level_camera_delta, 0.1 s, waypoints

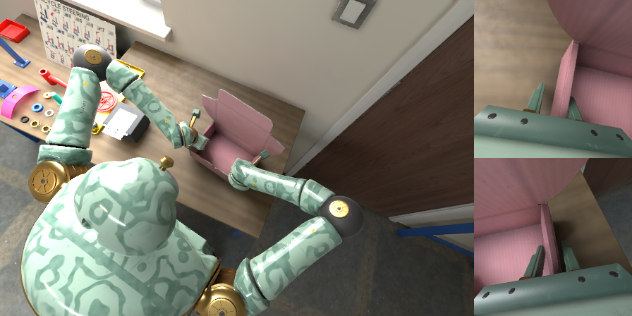R 142 832 287, 27 88 40, 84 -1 -55, 32. L -59 833 414, 27 87 41, 83 0 -56, 32. Base. Camera 1641, 9 93 37, 99 -10 0

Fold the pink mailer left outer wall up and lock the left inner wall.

R488437483485500510499 L489436482485500511499 B500500500
